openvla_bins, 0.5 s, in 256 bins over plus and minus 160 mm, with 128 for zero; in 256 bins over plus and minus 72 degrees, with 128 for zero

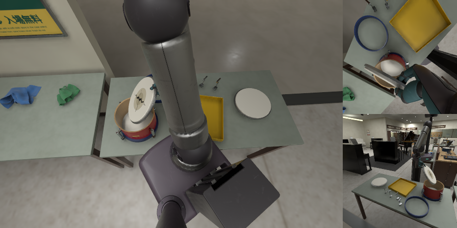R -90 -123 749, -91 19 38, 42 42 80, 0, tips 15 39 123, 24 53 125, 6 54 123, -10 43 56, -22 41 51. Base. Head -33 63. Camera 1020, 0 -45 -89

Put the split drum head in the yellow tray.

216 124 130 127 144 158 0 128 128 128 128 128 128 128 128 128 128 128 128 128 128 128 128 128 128 128 128
